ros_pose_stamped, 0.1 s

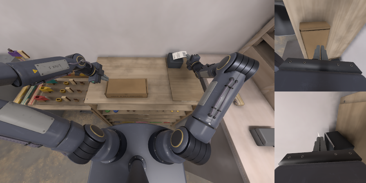R 712 -399 125, 97 15 -19, -19 -3 -98, 0. L 441 210 163, 27 -36 -89, 96 -1 29, 3. Base. Head 1 60. Camera 40 1 694, 50 1 -86, 2 -100 0
right_pose: {position: {x: 0.7119, y: -0.3985, z: 0.1254}, orientation: {x: -0.586, y: 0.502, z: -0.416, w: 0.481}}
right_gripper: {position: 0.0001}
left_pose: {position: {x: 0.4412, y: 0.2098, z: 0.1633}, orientation: {x: 0.709, y: 0.667, z: -0.027, w: 0.228}}
left_gripper: {position: 0.0031}
base: {forward: 0.0000, left: 0.0000, turn_left: 0.000}
head: {pan: 0.016, tilt: 1.043}

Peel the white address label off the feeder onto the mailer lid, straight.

right_pose: {position: {x: 0.6976, y: -0.3740, z: 0.1423}, orientation: {x: -0.586, y: 0.502, z: -0.416, w: 0.481}}
right_gripper: {position: 0.0000}
left_pose: {position: {x: 0.4414, y: 0.2099, z: 0.1632}, orientation: {x: 0.709, y: 0.667, z: -0.027, w: 0.228}}
left_gripper: {position: 0.0066}
